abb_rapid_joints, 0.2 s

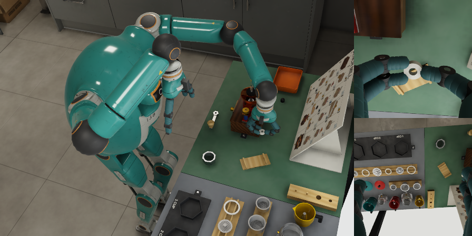R joints 133 73 -71 96 127 -115 -27, 375 -206 471, 1 0 -100, 0 100 0, 126, tips 0 -75 146, 12 74 147, -12 74 147. L joints 96 38 -80 72 -87 83 54, 552 86 84, -4 0 -100, 100 1 -4, 14, tips 0 18 129, 12 -13 131, -12 -13 130. Torso joints 462. Base. Camera 789 -893 1352, -35 56 -75, 91 40 -12
T_ROB_R: MoveAbsJ [133.2,72.8,-70.6,96.1,127.1,-115.2,-26.9], vmax, fine, tool0;
T_ROB_R: g_MoveTo 126.1;
T_ROB_R: Set_thumb [0.0,-74.9,145.6];
T_ROB_R: Set_index [11.5,73.6,146.7];
T_ROB_R: Set_middle [-11.5,73.6,146.7];
T_ROB_L: MoveAbsJ [96.1,37.7,-79.9,71.8,-87.1,82.9,54.3], vmax, fine, tool0;
T_ROB_L: g_MoveTo 13.5;
T_ROB_L: Set_thumb [0.0,17.6,128.9];
T_ROB_L: Set_index [11.5,-12.8,130.6];
T_ROB_L: Set_middle [-11.5,-13.2,130.5];
Set_torso [461.7];
Set_base [0.0,0.0,0.0];

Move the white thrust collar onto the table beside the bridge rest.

T_ROB_L: MoveAbsJ [92.7,34.1,-81.4,67.5,-89.8,78.9,52.9], vmax, fine, tool0;
T_ROB_L: g_MoveTo 0.0;
T_ROB_L: Set_thumb [0.0,11.5,126.4];
T_ROB_L: Set_index [11.5,-6.3,127.3];
T_ROB_L: Set_middle [-11.5,-6.7,127.2];
Set_base [-0.2,0.0,0.0];
